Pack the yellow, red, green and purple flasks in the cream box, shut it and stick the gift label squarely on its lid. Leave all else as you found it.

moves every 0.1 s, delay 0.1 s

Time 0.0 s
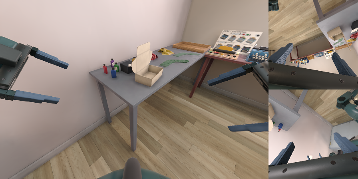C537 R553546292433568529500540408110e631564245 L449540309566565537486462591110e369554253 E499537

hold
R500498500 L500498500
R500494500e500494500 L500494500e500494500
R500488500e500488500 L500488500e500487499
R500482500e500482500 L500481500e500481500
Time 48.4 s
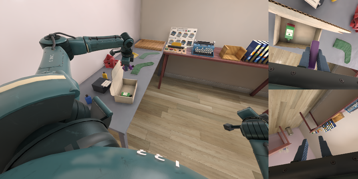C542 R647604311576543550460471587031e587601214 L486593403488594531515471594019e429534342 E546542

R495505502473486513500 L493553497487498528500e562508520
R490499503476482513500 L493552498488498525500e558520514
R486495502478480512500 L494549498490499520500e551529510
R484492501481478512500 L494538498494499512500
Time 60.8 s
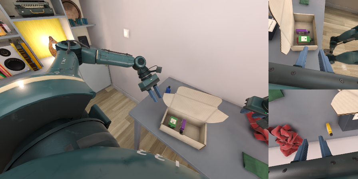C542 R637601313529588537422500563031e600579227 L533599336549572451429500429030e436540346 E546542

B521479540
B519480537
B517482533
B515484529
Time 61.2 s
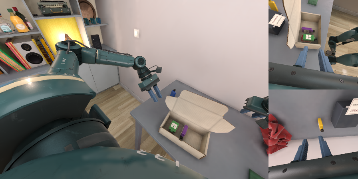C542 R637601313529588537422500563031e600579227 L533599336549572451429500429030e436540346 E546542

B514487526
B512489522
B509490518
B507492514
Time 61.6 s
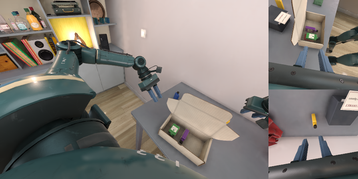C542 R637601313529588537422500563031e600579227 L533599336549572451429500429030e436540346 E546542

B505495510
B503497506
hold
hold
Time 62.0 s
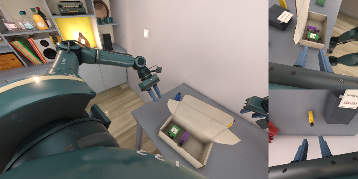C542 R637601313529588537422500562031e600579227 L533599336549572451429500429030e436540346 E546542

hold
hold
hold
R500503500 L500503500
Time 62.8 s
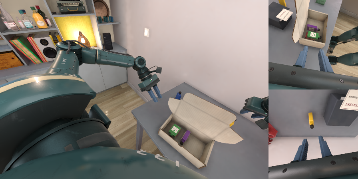C542 R637602313529588537422500563031e600579227 L533600336549572451429500429030e436539346 E546542

hold
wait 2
E499500
L500500500 E486500
E459500
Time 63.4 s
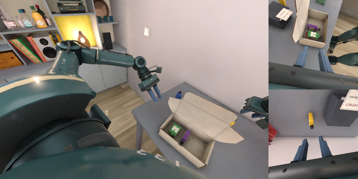C542 R637601313529588537422500562031e600579227 L533600336549572451429500429030e436540346 E546542

E424500
E393500
E377500
E378500
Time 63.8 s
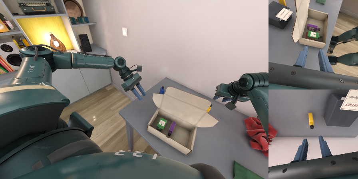C542 R612601344519588543409500541031e597579252 L506600341560572464449500414030e409540326 E532542

E398500
E432500
hold
hold
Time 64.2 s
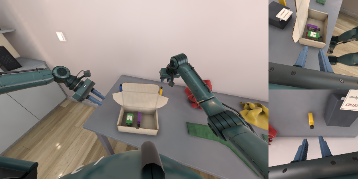C542 R549601382498588547400500497031e577579292 L455600332569572494492500400030e375540276 E506542

hold
hold
hold
hold
R501506500503499500517
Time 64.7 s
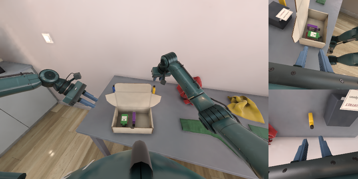C542 R542601384496588547400500492031e574579296 L450600330569572498497500400030e373540270 E503542

R501515499508498499500
R503529498512497499500
R503539497514495500500
R503542498509493501500
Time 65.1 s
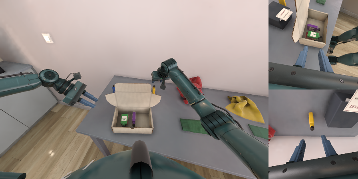C542 R542607384496583555401502490048e577585291 L450600330569572498497500400030e373540270 E503542

R502537500503493503500e513509488
R501527504e507500498
R500519506499498501500
R498509505
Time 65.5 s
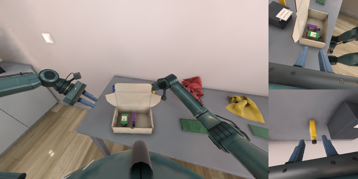C542 R543622384489578561402500482048e582591285 L450600330569572498497500400030e373540270 E503542

hold
hold
hold
hold
R500507503
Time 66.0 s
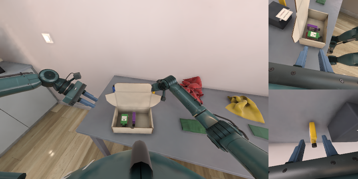C542 R543625385489579560402500481048e581590286 L450599330569572498497500400030e373540270 E503542

R500515507
R499525513e492495507
R499530517e488492511
R499527516
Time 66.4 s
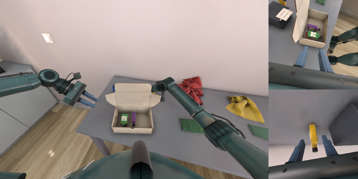C542 R543630388489579560402500481048e579590287 L450600330569572498497500400030e373540270 E503542

R498518512
R498508506
hold
R500500500
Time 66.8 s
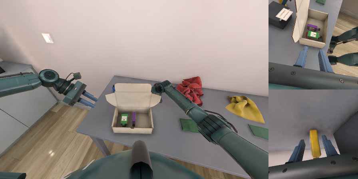C542 R542639393488579560402500481048e574588290 L450600330569572498497500400030e373540270 E503542

R500500500500500500495
hold
R500500500500500500495
hold
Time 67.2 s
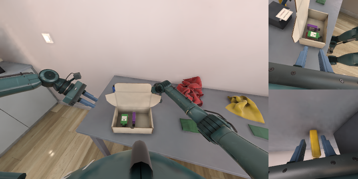C542 R542639393488579560402500481043e573588291 L450600330569572498497500400030e373540270 E503542

R500500500500500500495
hold
R500500500500500500495
hold
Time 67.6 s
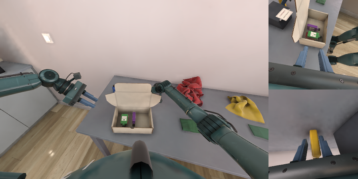C542 R542639393488579560402500481032e573588291 L450600330569572498497500400030e373540270 E503542

R500500500500500500495
hold
R500500500500500500495
hold
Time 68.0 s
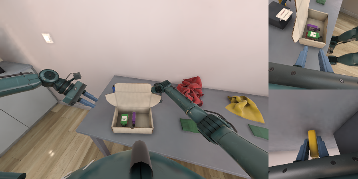C542 R542639393488579560402500481022e573588291 L450600330569572498497500400030e373540270 E503542

R500500500500500500495
hold
R500500500500500500495
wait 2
R500492500 L501499506502500498500
R501482499500501501500 L503498514505500496500
R502469494497502507500 L507501523506501496500
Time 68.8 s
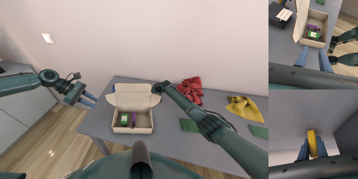C542 R542638393488579560402500481019e574588291 L450599331570571498497501400030e373540270 E503542

R505463485493503514500 L509502529505501497500
R508468478489504522500 L503500532500500501500
R509479472486505527500 L497496530495499505500
R509484470485505530500 L500499519
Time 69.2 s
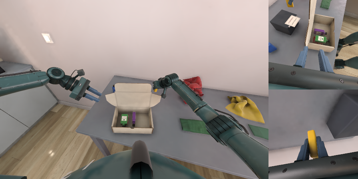C542 R544624388476580555403481486019e582587288 L453600342572569501496506400030e377542278 E503542

R509485469484506530500 L506506507498499502500
R509483468484509528500 L505507500
R508482468483512526500
R508482468482515524500
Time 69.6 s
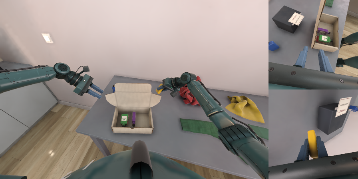C542 R548617375448575542419442503019e591590281 L454601347570572499497501400030e381541283 E503542

R507481468480517522500e509507486 Le501496501
R506481468479518520500e511511477
R506481468479520518500
R506482468479521516500
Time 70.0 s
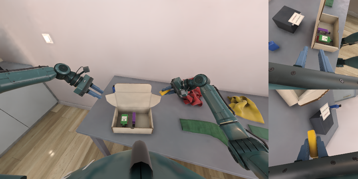C542 R551609362435567537445426538019e596595271 L454601347570572499497502400030e381541283 E503542

R505480469479521514500
R505482470478521513500
R504483470477521513500
R503483471477522512500
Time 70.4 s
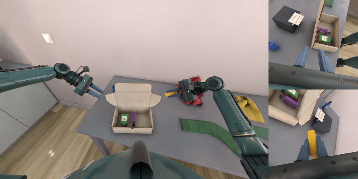C542 R553601348433564537477434572019e601597262 L454601347570572499497502400030e381541283 E503542

R501484473478522511500
R498487475479523510500
R494489477480524510500e498507487
R491492479481526510500e494509489
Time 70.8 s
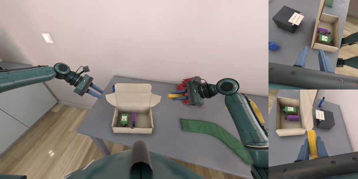C542 R553595337435565539513459590019e604598254 L454601347570572499497502400030e381541283 E503542

R487494481482527509500e492510491
R483498484483528507500e489510496
R479502488485528506500e483511500
R473507492487529505500e476514505
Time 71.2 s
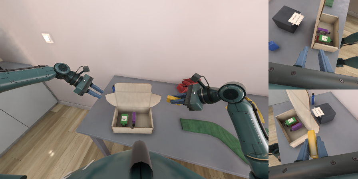C542 R548592329444569546551485585019e601602251 L454601347570572499497501400030e381541283 E503542

R468511495489530503500e468515510
R464515499491531500500
R461518503492532499500
R459520504493533498500
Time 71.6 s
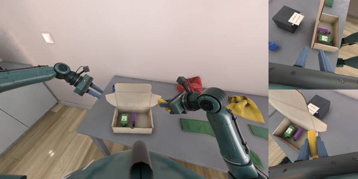C542 R535597327463575555583500556019e588608254 L454601346570572499497502400030e381541283 E503542

R459521504494532497500
R461525504494531497500
R466529504495527498500
R479527504497517499500
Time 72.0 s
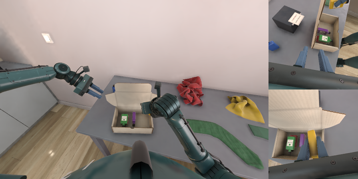C542 R519607329492581558599501513019e565612261 L454601347570572499497502400030e381541283 E503542

R492521503499507500500
R499512502
hold
hold
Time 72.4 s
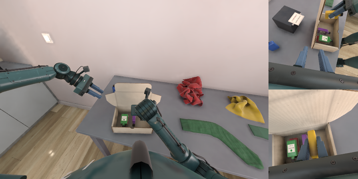C542 R513616330502583556600500497019e558613260 L454601347570572499497502400030e381541283 E503542

hold
R502506503500501500500
R504514505
R506527508500502500500
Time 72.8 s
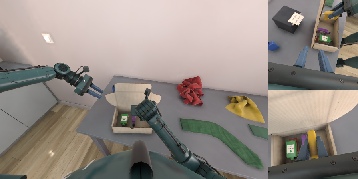C542 R513618331502583556600500496019e558613259 L454601347570572499497502400030e381541283 E503542

R506535509
R505538506
R502534502
R500525500
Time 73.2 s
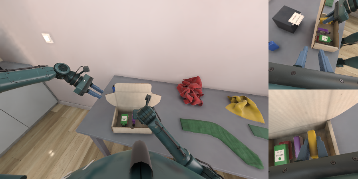C542 R516632334503583556600500494019e561615255 L454601346570572499497502400030e381541283 E503542

R500515500
R500507500
hold
hold
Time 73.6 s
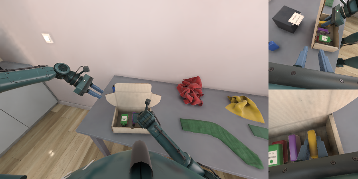C542 R516637334503582557600500494019e562616252 L454601347570572499497502400030e381541283 E503542

R500504496499500500509
R500506492
R499510490
R500510492
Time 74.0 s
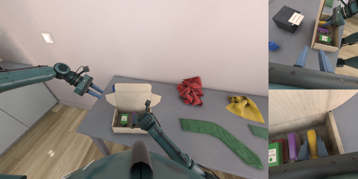C542 R516638332503582557600501494020e563616251 L454601347570572499497502400030e381541283 E503542

R500507495
hold
hold
hold
R500500500500500500500
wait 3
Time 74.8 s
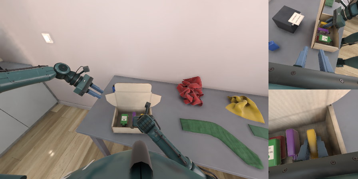C542 R515640331503582557600501494020e563616249 L454601346570572499497502400030e381541283 E503542

R500500500500500500510
R500500500500500500507
hold
hold
R500498500
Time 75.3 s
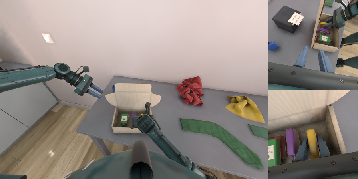C542 R515640330503582557600501494027e563616249 L454601347570572499497502400030e381541283 E503542

R500492500499500499500
R500481499
R500466500
R502455500501499499500
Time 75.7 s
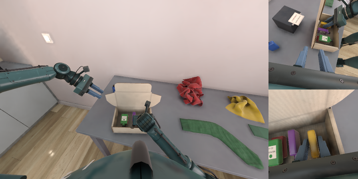C542 R515636330503583556600500494027e562616250 L454601347570572499497502400030e381541283 E503542

R508450502502494497500
R516453503503488494500
R524462505504481491500
R529471506505476489503e544488514
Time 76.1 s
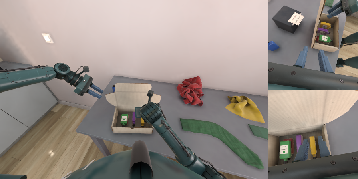C542 R519617331502581558600496503027e563614258 L454601347570572499497502400030e381541283 E503542

R532477507505473488500e551485509
R532480507504471490500
R530483507501471493500
R528485507498471496500
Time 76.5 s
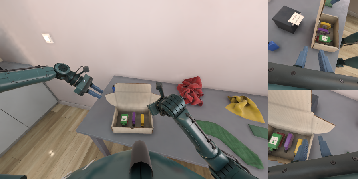C542 R531606333490578562590479539030e582608262 L454601347570572499497502400030e381541283 E503542

R524488508496470500500
R520491509495470504500
R517493509495471506500
R515493509495471508500e514486507
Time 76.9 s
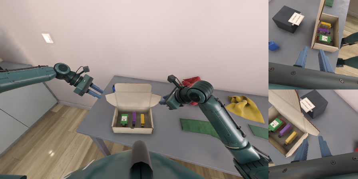C542 R541601336467580550564481574030e598599262 L454601347570572499497502400030e381541283 E503542

R513494508495471509500e507488511
R511496508495471510500e501489516
R508499508495472509500
R503503507496476508500
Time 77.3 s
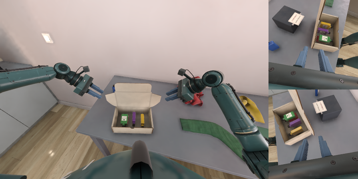C542 R547598340441577525530493595030e602593267 L454601347570572499497502400030e381541283 E503542

R495508504498486505500
R492510501499494502500
R494506500
hold
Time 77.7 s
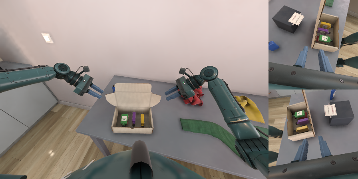C542 R547600342431572507507498600030e599591273 L454601346570572499497502400030e381541283 E503542

hold
R494504501500499500500 L505506500
R486508502 L511512499499500500500
R479515503499499500500 L518519499
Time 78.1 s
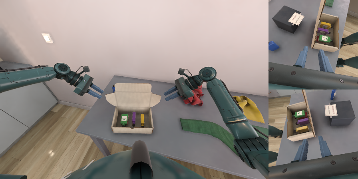C542 R545601342431572506507498600030e598592273 L454601347570572499497502400030e381541284 E503542

R477520503499499499500 L521522500
R480520502 L519521500
R485515501 L514515500500499500500
R492508500 L508508500
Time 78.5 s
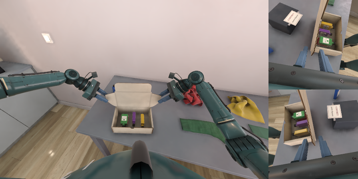C542 R537608344431572504505499600030e593594274 L462610346570572498497501400030e385545288 E503542

hold
hold
R500500500500500500496 L499500500500500500496
hold
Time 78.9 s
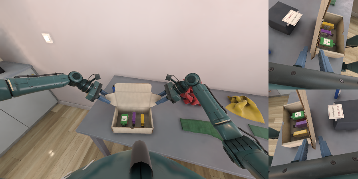C542 R535610344431572504505499600030e592595274 L464612346570572499498501400030e386546289 E503542

R500500500500500500496 L500500500500500500496
L500500500500500500496
R500499500500500501496 L500500500500500500496
L500499500500500500496
